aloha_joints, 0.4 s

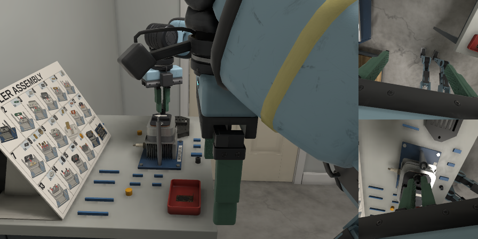R joints 119 52 -83 101 94 -98 114, 510 -285 145, 1 1 -100, -91 -42 -1, 12. L joints 130 57 -71 113 -69 115 -118, 411 287 282, 0 0 -100, 0 -100 0, 110. Torso joints 416. Base. Camera 452 575 471, 1 -92 -39, -100 -1 0
[2.273, 0.991, -1.235, 1.965, -1.203, 2.008, -2.060, 1.00, 2.075, 0.913, -1.452, 1.766, 1.635, -1.715, 1.993, 0.11, 0.416, 0.000, 0.000, 0.000]

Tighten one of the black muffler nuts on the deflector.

[2.262, 0.995, -1.241, 1.972, -1.209, 2.000, -2.062, 1.00, 2.062, 0.914, -1.451, 1.768, 1.626, -1.715, 2.547, 0.00, 0.419, 0.000, 0.000, -0.001]
